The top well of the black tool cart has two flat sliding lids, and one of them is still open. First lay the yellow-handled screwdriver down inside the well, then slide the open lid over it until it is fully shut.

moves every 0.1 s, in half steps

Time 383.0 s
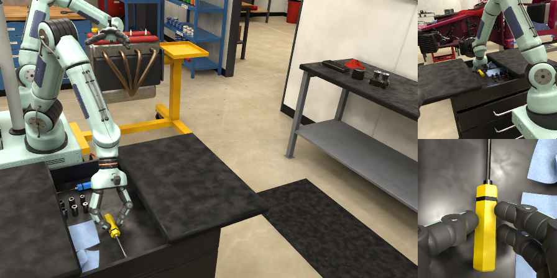C529 R438707473513587452413487452019t500478675i515517676m485522678e386576541 L390616678513507401401501487152t500592677i515409678m485409678e304575721

R498500498t500495500i500507501m500504500
R500490500500500500500t500489501i500514502m500509500
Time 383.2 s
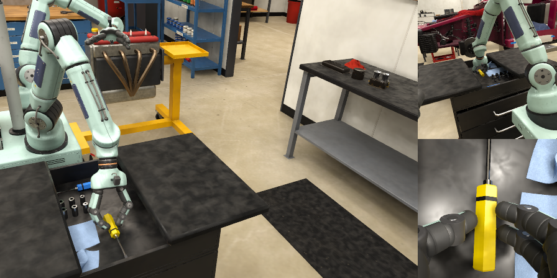C529 R437707473513587452413486452024t500476676i515520677m485524678e386576541 L390616678513507401401501487152t500592677i515409678m485409678e304575721

R500466500t500485501i500520502m500512500
R500438500t500486501i500516501m500512500
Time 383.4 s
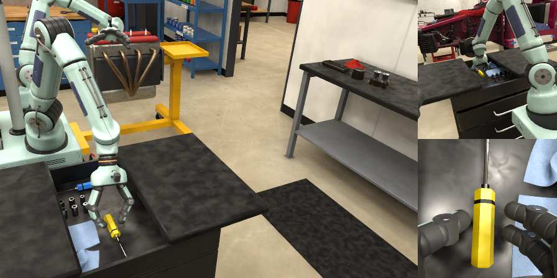C529 R438702473513586451413486452043t500466676i515532678m485531678e383575541 L391616678513507401401501487152t500592677i515409678m485409678e304575721

R498414500t500488500i500512500m500511500
R500402502t500490500i500510500m500511500
